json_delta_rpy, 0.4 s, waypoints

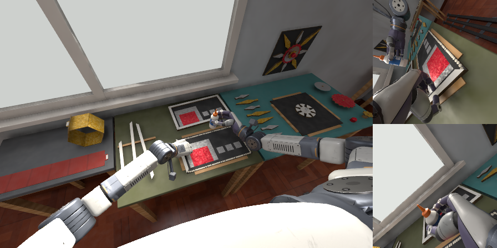R 559 -310 144, 52 83 -19, 85 -53 2, 29, tips 16 22 124, 21 66 125, 5 67 126, -13 68 121, -28 62 109. L 484 -115 12, 38 2 -93, -4 100 1, 3, tips 18 -33 106, 19 -58 109, 7 -44 68, -10 -41 61, -22 -40 56. Base. Camera 122 -23 725, 59 -19 -78, -30 -95 0

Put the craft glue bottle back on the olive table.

{"right": {"position": {"x": -0.3, "y": 0.0, "z": 0.0}, "grip": 0.16, "thumb": {"thumb_x": 1.1, "thumb_y": 28.1, "thumb_z": -8.1}, "index": {"index_x": -1.1, "index_y": -16.4, "index_z": -5.1}, "middle": {"middle_x": -0.6, "middle_y": -10.4, "middle_z": -4.1}, "ring": {"ring_x": 0.4, "ring_y": -2.0, "ring_z": -0.7}, "little": {"little_x": 0.1, "little_y": -0.1, "little_z": 0.0}}, "left": {"position": {"x": 0.2, "y": -0.2, "z": -2.8}, "rotation": {"roll": -0.1, "pitch": 0.0, "yaw": 0.0}, "grip": 0.06, "thumb": {"thumb_x": 0.0, "thumb_y": 2.5, "thumb_z": 0.0}, "index": {"index_x": 0.0, "index_y": -2.0, "index_z": 0.0}, "middle": {"middle_x": 0.0, "middle_y": 0.0, "middle_z": 0.6}, "ring": {"ring_x": 0.0, "ring_y": -0.1, "ring_z": -0.2}, "little": {"little_x": 0.2, "little_y": 0.0, "little_z": 0.0}}}
